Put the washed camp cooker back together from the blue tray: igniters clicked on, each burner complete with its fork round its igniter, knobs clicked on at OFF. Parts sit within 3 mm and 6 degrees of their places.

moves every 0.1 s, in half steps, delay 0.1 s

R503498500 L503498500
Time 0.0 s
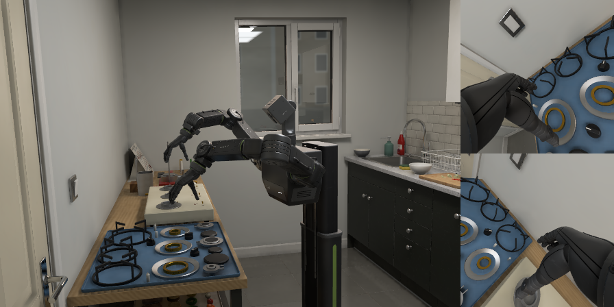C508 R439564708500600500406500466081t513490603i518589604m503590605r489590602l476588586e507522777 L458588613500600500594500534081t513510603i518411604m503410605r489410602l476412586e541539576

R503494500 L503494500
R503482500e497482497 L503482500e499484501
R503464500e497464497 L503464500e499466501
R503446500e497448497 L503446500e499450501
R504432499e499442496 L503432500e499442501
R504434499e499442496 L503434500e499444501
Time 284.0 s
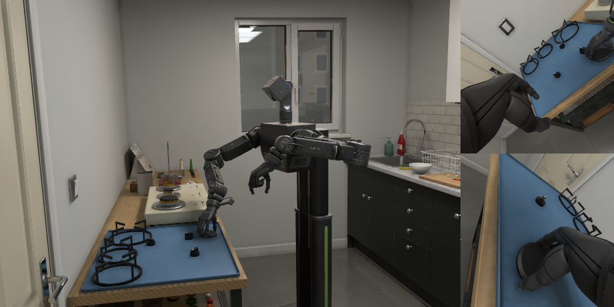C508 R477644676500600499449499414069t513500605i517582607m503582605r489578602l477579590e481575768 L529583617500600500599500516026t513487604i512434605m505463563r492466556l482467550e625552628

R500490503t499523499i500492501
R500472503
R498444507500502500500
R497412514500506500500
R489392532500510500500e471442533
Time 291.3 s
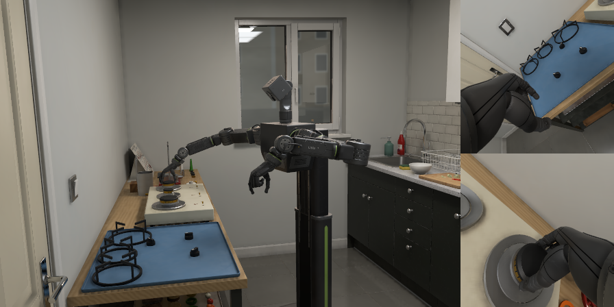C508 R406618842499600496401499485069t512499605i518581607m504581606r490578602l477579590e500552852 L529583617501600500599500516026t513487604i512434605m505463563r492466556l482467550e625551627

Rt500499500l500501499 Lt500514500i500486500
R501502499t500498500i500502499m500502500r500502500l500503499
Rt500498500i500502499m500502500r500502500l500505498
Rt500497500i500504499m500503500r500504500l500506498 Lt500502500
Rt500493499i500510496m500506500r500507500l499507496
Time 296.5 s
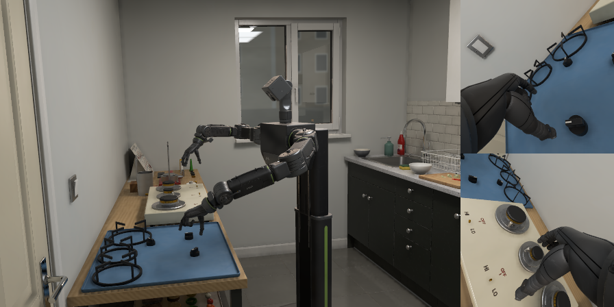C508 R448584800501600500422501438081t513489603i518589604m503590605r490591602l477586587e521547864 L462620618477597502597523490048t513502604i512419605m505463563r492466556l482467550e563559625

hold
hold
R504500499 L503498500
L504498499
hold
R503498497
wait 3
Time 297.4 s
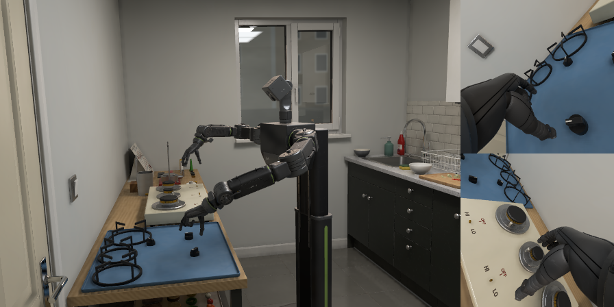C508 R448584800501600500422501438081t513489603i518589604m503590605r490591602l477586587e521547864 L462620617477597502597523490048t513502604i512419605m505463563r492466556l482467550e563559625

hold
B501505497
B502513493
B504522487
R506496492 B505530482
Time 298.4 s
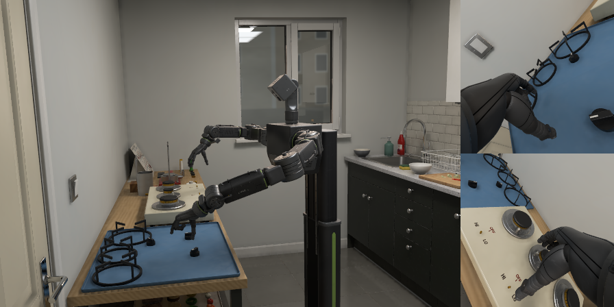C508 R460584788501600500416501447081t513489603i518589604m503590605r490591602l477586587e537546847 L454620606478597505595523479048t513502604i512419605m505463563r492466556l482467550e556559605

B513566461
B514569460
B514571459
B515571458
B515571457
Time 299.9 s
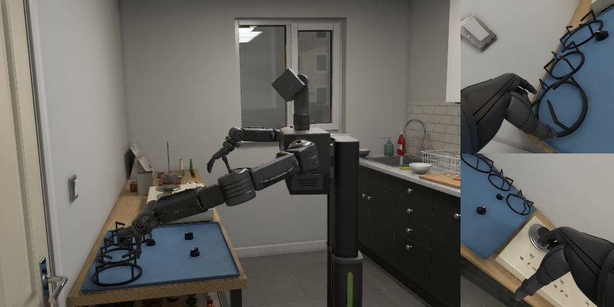C508 R488584737501600500402501482081t513489603i518589604m503590605r490591602l477586587e583547762 L414620571481597513580523445048t513502604i512419605m505463563r492466556l482467550e508559531

B502509494
hold
hold
hold
hold
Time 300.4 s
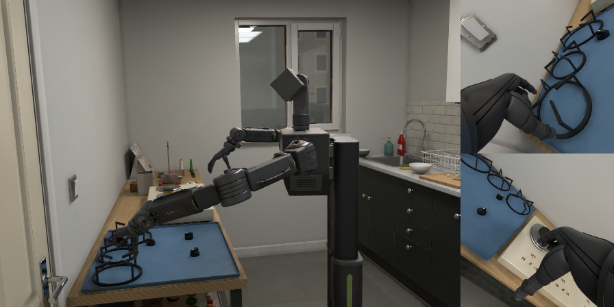C508 R489584736501600500401501484081t513489603i518589604m503590605r490591602l477586587e584547757 L412620571481597513579523444048t513502604i512419605m505463563r492466556l482467550e504559528

hold
hold
hold
hold
L498508510
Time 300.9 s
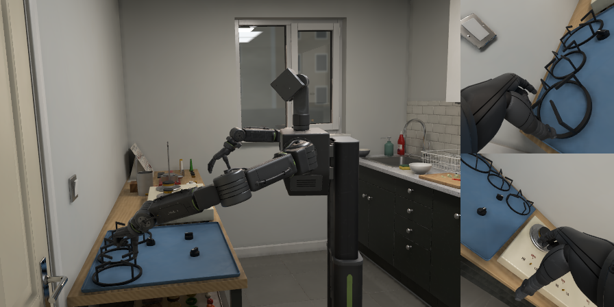C508 R489584736501600500401501484081t513489603i518589604m503590605r490591602l477586587e584547758 L412620571481597513579523444048t513502604i512419605m505463563r492466556l482467550e504559528

L494522517500502500500
L494546517
L497562511
L500562503
L501550501
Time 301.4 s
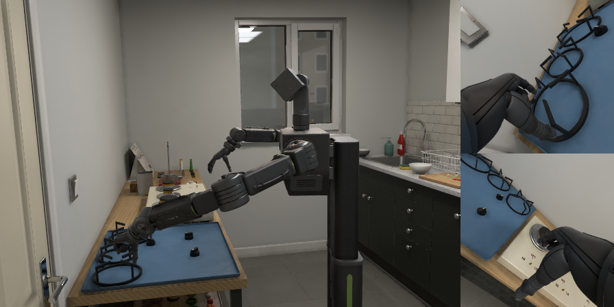C508 R489584736501600500401501484081t513489603i518589604m503590605r490591602l477586587e584547757 L411628573482597513579522443048t513502604i512419605m505463563r492466556l482467550e502563531

L504530499
hold
hold
L501500499t500497500i500503500
Lt500495500i500505500
Lt500495500i500505500
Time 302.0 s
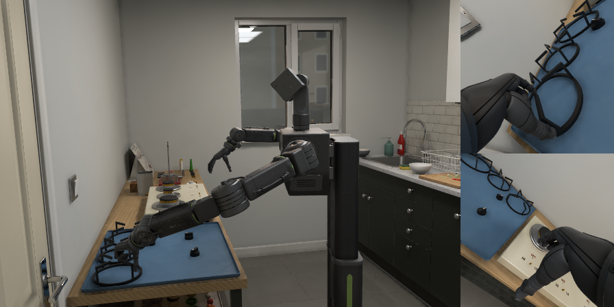C508 R489584736501600500401501484081t513489603i518589604m503590605r490591602l477586587e584547757 L411633573482597513579523443047t513502604i512420605m505463563r492466556l482467550e502568534

Lt500495500i500505500
Lt500496500i500501500
Lt500496500
L504498499501500501500t501490500i501511500m500500499r500500499
Lt501479498i502524498m500500497r500500497l500500498
Lt502469496i503533495
Lt502470495m500500497
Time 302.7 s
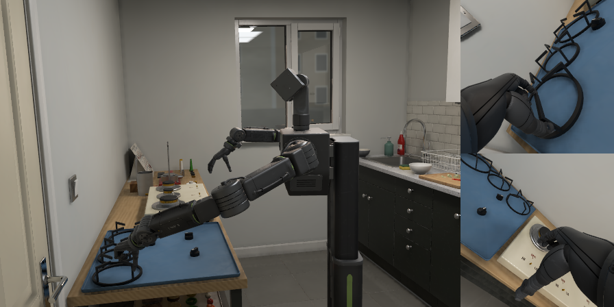C508 R489584736501600500401501484081t513489603i518589604m503590605r490591602l477586587e584547757 L411633573481597514579523443038t513495604i513425605m505463562r492466555l482467549e502568534

Lt502468494i503532494m500500497r500500498l501500498
Li502531494r500500498
Lm500500497r500500498l501500498
hold
Lt503468494m500500497r500500498l500500498
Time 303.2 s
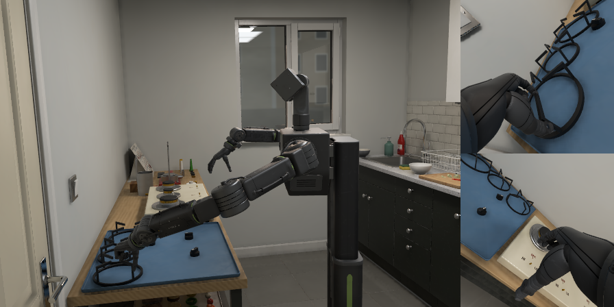C508 R489584736501600500401501484081t513489603i518589604m503590605r490591602l477586587e584547757 L411633573482597513579523443037t512495604i513427605m505463557r492466552l483467546e502568534

L501492499
L501478499
L501458501t503468494m500499498r500499498l500499499
L503434503501498501500
L507414516501496501500e498432480
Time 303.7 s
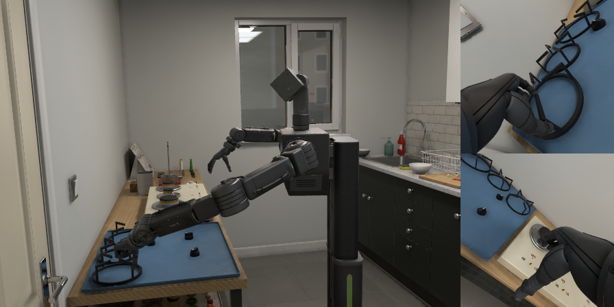C508 R489584736501600500401501484081t513489603i518589604m503590605r490591602l477586587e584547757 L410631573482597513579522443037t513495604i512427605m505463554r492466549l482467544e502567533

L511394529501494501500
L515386550501492501500r499499499l500499499
L518390571500490500500
L522404592500488500500
L525418609500488500500
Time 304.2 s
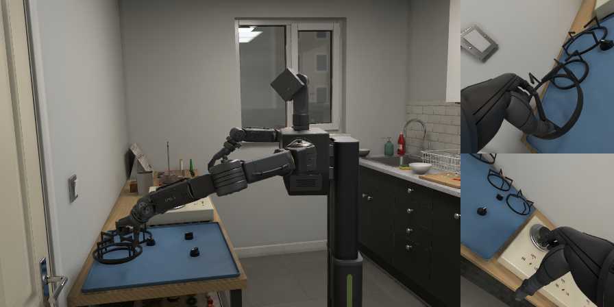C508 R489584736501600500401501484081t513489603i518589604m503590605r490591602l477586587e584546757 L412612580481597512581523446038t513495605i512427605m505462553r491465548l482465543e501550530

L526434619501488501500
L529446625501486501500
L529456628503486503500e466486557
L528464631503486503500e463490569
L528472634503486503500
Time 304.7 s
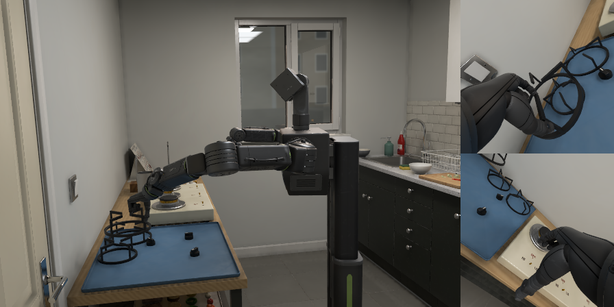C508 R489584736501600500401501484081t513489603i518589604m503590605r490591602l477586587e584546757 L417599604480598510586522454038t513495605i512427605m505462553r491465548l482465543e496539538

L528478634504486502500
L528484634503486500500
L527486629501488501500e468502600
L526490619501490501500e474498600
L525492607501492501500
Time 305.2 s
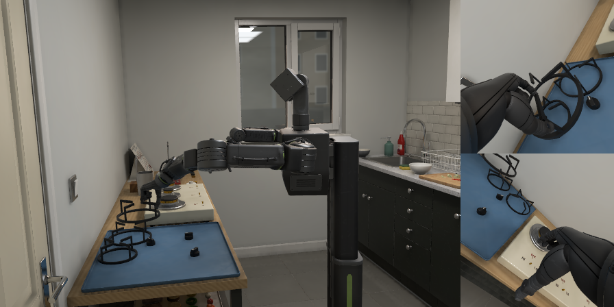C508 R489584736501600500401501484081t513489603i518589604m503590605r490591602l477586587e584546757 L421595632480597509590522463038t513495605i512427605m505462553r491465548l482465543e489539555

L522496590501494501500
L518500574501494501500
L514506555
L511510537
L507510521
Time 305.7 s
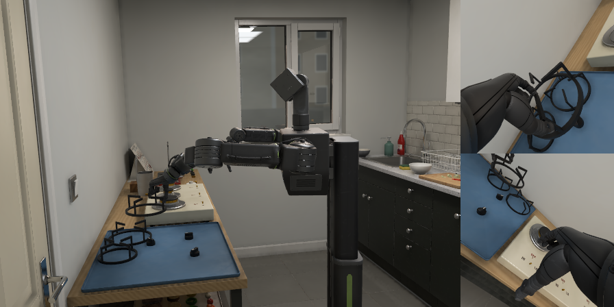C508 R489584737501600500401501484081t513489603i518589604m503590605r490591602l477586587e584546757 L425595650479598508592522467038t513495605i512427605m505462553r491465548l482465543e486540571

L505506509
L504502502501500504500
hold
L503496497
hold
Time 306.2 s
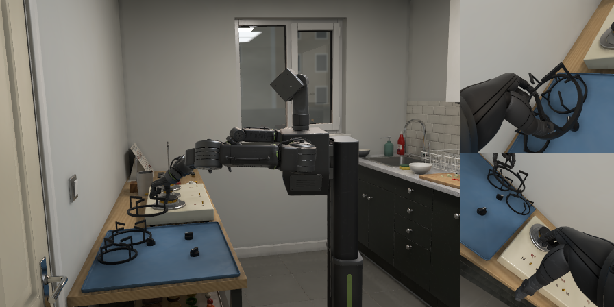C508 R489584736501600500401501484081t513489603i518589604m503590605r490591602l477586587e584546757 L426597654478597508592523467038t513495605i512427605m505462553r491465548l482465543e486541574

hold
Lt501467494r500499499
hold
L503494494
hold
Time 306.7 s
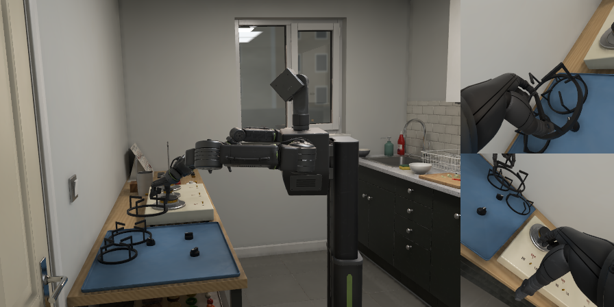C508 R489584737501600500401501484081t513489603i518589604m503590605r490591602l477586587e584546757 L425597654478597508592523467038t513495605i512427605m505462553r491464547l482465543e486541574

hold
L503496497
hold
hold
B501498499
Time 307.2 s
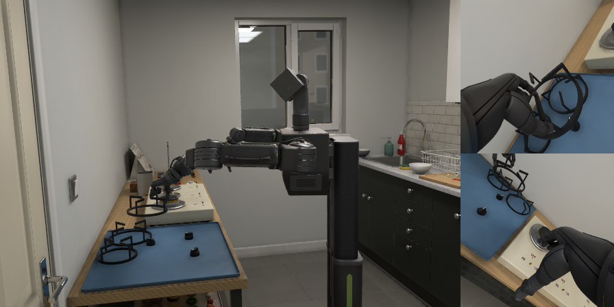C508 R489584736501600500401501484081t513489603i518589604m503590605r490591602l477586587e584546757 L425597653478597508592523467038t512495605i512427605m505462553r491464547l482465543e486541573

B503491497
B505481495
B508470492
L503498509499498501500 B511461489
B513453486
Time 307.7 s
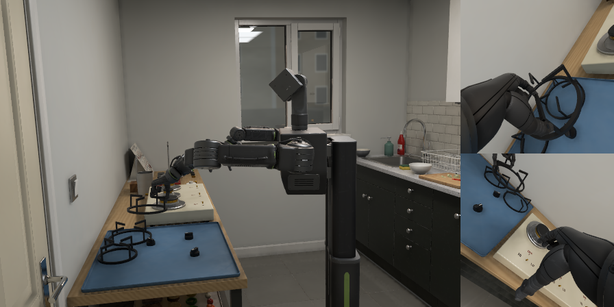C508 R489584743501600500401501485081t513489603i518589604m503590605r490591602l477586587e585546765 L425597661478597509591523466038t512495605i512427605m505462553r491464547l482465543e484541582

B514448485
B515444484
B516441483
B516440482
B516442483
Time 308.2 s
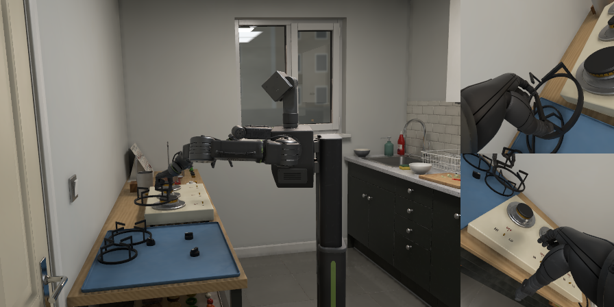C508 R491584778501600500400501491081t513489603i518589604m503590605r490591602l477586587e588546793 L422597700479597509590523462038t512495605i512427605m505462553r491464547l482465543e477541617

B515445484
B514450486
B512457488
B510466490
B507475492
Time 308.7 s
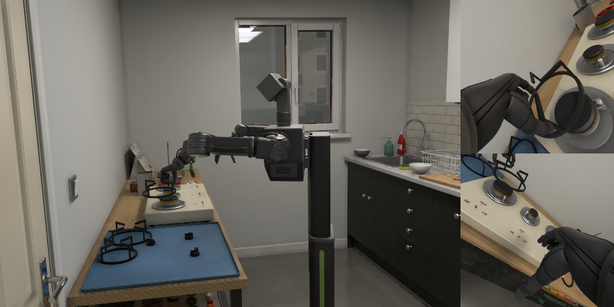C508 R495585813501600499400501496081t513489603i518589604m503590605r490591602l477586587e593546821 L422597738479597510587523457038t512495605i512427605m505462553r491464547l482465543e472541650

B504485495
B502493498
B504493498
B508484495
B514473492
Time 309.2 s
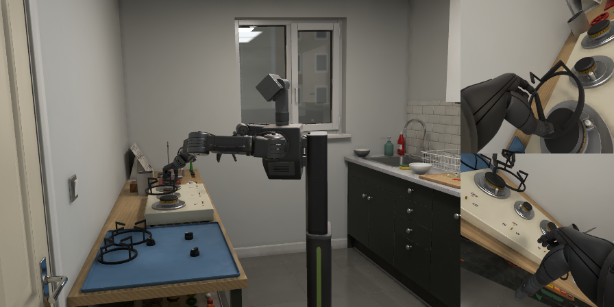C508 R497584821501600500400501498081t513489603i518589604m503590605r490591602l477586587e594546829 L422597748479597511586523455038t512495605i512427605m505462553r491464547l482465543e470541661

B518463489
B522455487
B525448484
B528444483
B529442483
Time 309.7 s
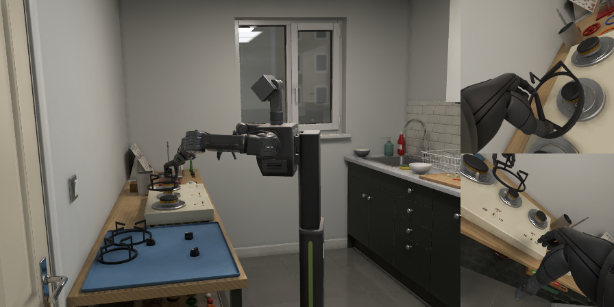C508 R497585847501600500400501502081t513489603i518589604m503590605r490591602l477586587e595546850 L419597777480597511585523452038t512495605i512427605m505462553r491464547l482465543e464542688

B529442483
B527444483
B525448484
B523453486
B520461488
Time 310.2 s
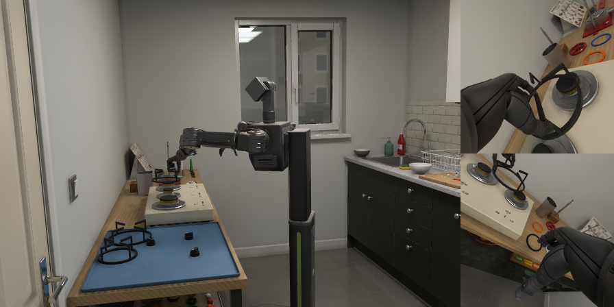C508 R499585884501600499400501508081t513489603i518589604m503590605r490591602l477586587e598546881 L418597819481597512581523447038t512495605i512427605m505462553r491464547l482465543e457541727

B515470491
Lt504467494 B510480494
B505490497
hold
hold
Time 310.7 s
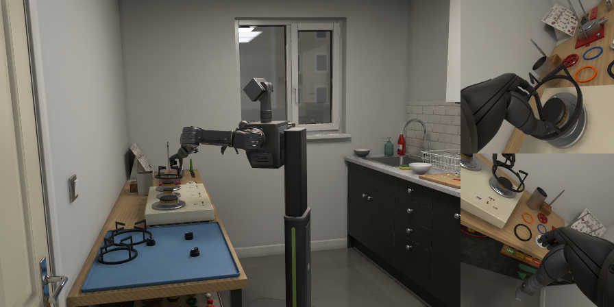C508 R502585902501600499401501511081t513489603i518589604m503590605r490591602l477586587e599546896 L418597839481597513580523444038t513495605i512427605m505462553r491464547l482465543e454541745

hold
hold
hold
L497502494t501467494
L493506481501502501500
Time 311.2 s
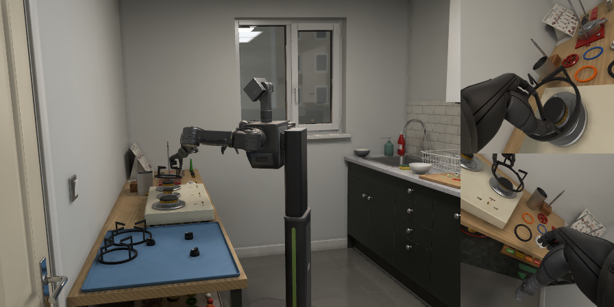C508 R502584901501600500401501511081t513489603i518589604m503590605r490591602l477586587e599546895 L418597838481597513580523444038t514495605i512427605m505462553r491464547l482465543e454541746

L491520476501504499500
L492532477501504499500
L493540484501504499500
L497542491501504499500
L502534496501504499500
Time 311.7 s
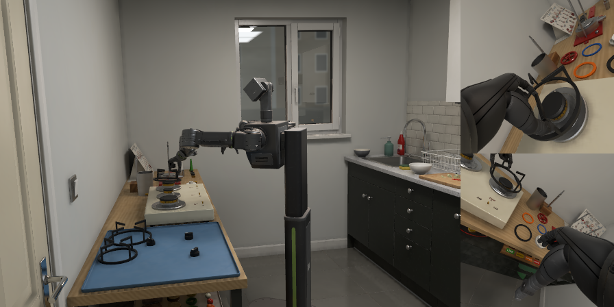C508 R502584901501600500401501511081t513489603i518589604m503590605r490591602l477586587e599546895 L416602835482598514579522443038t513495605i512427605m505462553r491464547l482465543e453544743

L502524496
L502512496
hold
hold
hold
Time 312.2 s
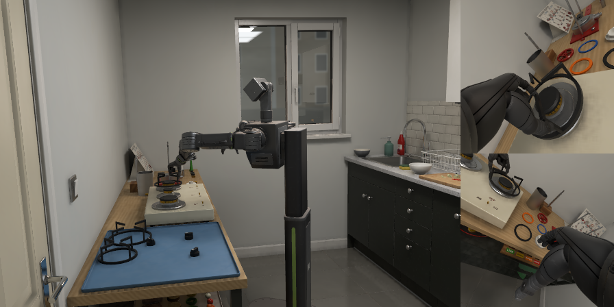C508 R502584901501600500401501511081t513489603i518589604m503590605r490591602l477586587e599546895 L416608835484598514578521441038t513495605i512427605m505462553r491464547l482465543e453548743

L503496497
hold
L503498494504502499500
L503500492509502495500
L502504490513502493500
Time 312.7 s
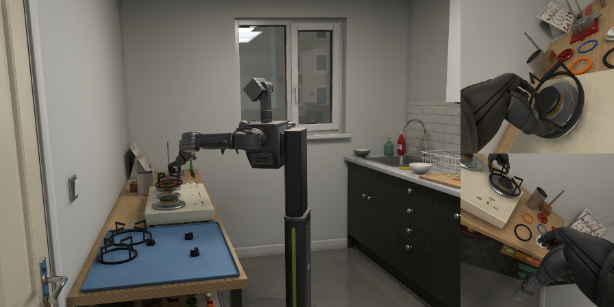C508 R502584901501600500401501511081t513489603i518589604m503590605r490591602l477586587e599546895 L416608835484598514578521441038t513495605i512427605m505462553r491464547l482465543e453548743

L502506490513502493500
L502508493511502495500
L502508496
L502510496t500467494e500502506
L502510496e500504508
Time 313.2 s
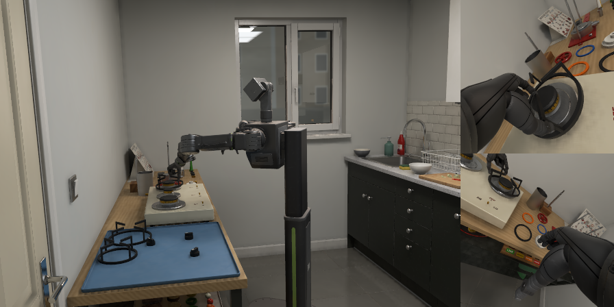C508 R502584901501600500401501511081t513489603i518589604m503590605r490591602l477586587e599546895 L416610835489597521578521442038t513495605i512427605m505462553r491464547l482465543e453551740

L503508497
L502510496
L502508496
L502510496t503468494
L503510497
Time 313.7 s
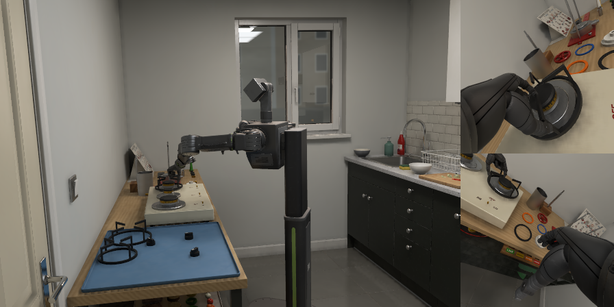C508 R502584901501600500401501511081t513489603i518589604m503590605r490591602l477586587e599547895 L416613835489597522578522442038t511495604i512427605m505462553r491464547l482465543e453552740

L503510497
L501506499
Lt504468494
hold
L503498497
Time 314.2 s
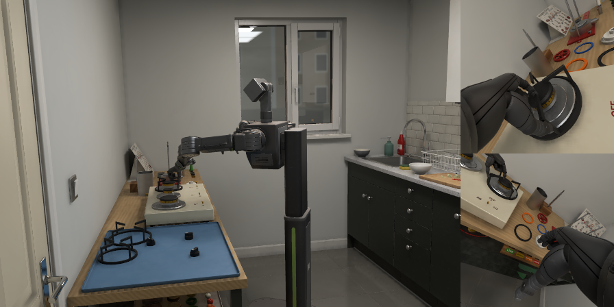C508 R502584901501600500401501511081t513489603i518589604m503590605r490591602l477586587e599547895 L416615835489597522578522442038t511495604i512427605m505462553r491464547l482465543e453553740

hold
hold
L502500496500500500500t502475497i502524497
Lt501492500i501508500
Lt500501500i500499500
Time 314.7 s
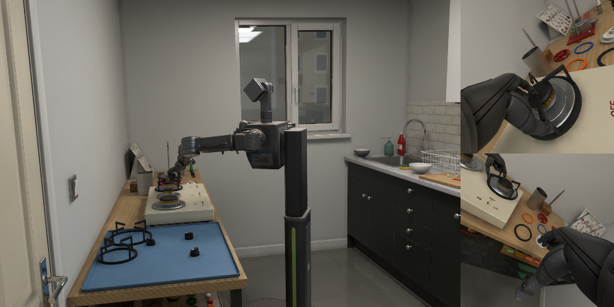C508 R502584901501600500401501511081t513489603i518589604m503590605r490591602l477586587e599547895 L416615835490597522578521442038t512495604i512427605m505462553r491464547l482465543e453553740

Lt500501500i500499500
Lt500502500i500499500
Lt500502500i500498500
Lt500506500i500495500m500500501r500501501l500500501
Li500494500m500501505l501502502
Lt500503500i500497500m500500505r500502505l500502504
Lt501500500m500500505r500501503l500501503
Lm500500505r500501506l500500502
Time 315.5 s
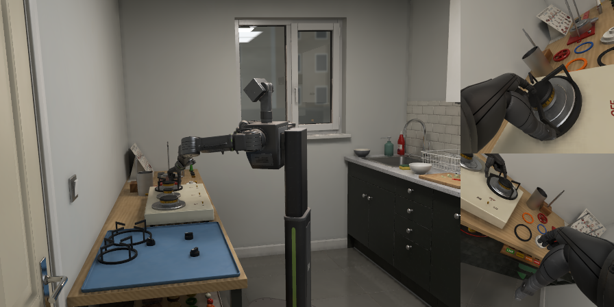C508 R502584901501600500401501511081t513489603i518589604m503590605r490591602l477586587e599547895 L416615834490597522578521442049t512503604i512419605m505463557r491465549l482467545e453554740

Ll500500501
Lm500501503r500500504l500500501
Ll500500501
L501496499r500500501l501500501
L501490499l501500501
L503480497l500500501
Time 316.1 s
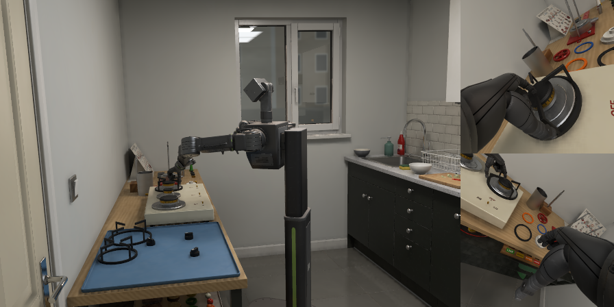C508 R502584901501600500401501511081t513489603i518589604m503590605r490591602l477586587e599547895 L416615835490597522578521442048t513502604i512420605m505463562r491466555l482467548e453553740

L502460496l500500501
L500440489500498500500t500499500i500501500l500500502
L497432459499492499500t500494501i500507501e492454463
L493436421497486497500t500498500i500502500e493452435
L488454387499482496500e495460405
